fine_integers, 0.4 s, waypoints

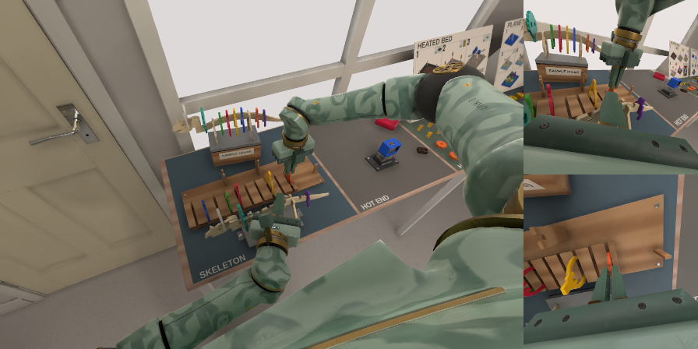R 467 -335 71, 0 1 -100, -9 -100 -1, 5. L 365 -234 121, 77 -61 -15, -62 -78 0, 0. Base. Head -28 52. Camera 98 -35 644, 54 -29 -79, -48 -88 0
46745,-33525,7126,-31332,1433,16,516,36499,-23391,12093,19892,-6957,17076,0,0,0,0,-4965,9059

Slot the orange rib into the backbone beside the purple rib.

46722,-33539,8367,-31321,1440,24,0,36452,-23357,11278,20083,-7034,16879,0,-3,-8,-1,-4960,9055
